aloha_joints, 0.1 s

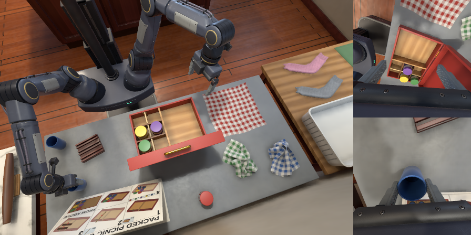R joints -14 44 -26 69 -2 69 -5, 579 -251 871, 0 0 -100, 0 100 0, 56. L joints 0 5 -22 68 -5 102 -98, 380 405 1112, 6 -20 -98, 96 26 0, 110. Torso joints 409. Base. Camera 745 204 1730, -37 10 -93, 30 95 -2
[-0.008, 0.080, -0.384, 1.183, -0.086, 1.772, -1.712, 1.00, -0.251, 0.769, -0.461, 1.199, -0.036, 1.197, -0.079, 0.51, 0.409, 0.000, 0.000, 0.000]

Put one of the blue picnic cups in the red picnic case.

[-0.008, 0.080, -0.384, 1.182, -0.086, 1.773, -1.712, 1.00, -0.263, 0.757, -0.471, 1.183, -0.034, 1.227, -0.081, 0.46, 0.409, 0.000, 0.000, 0.000]
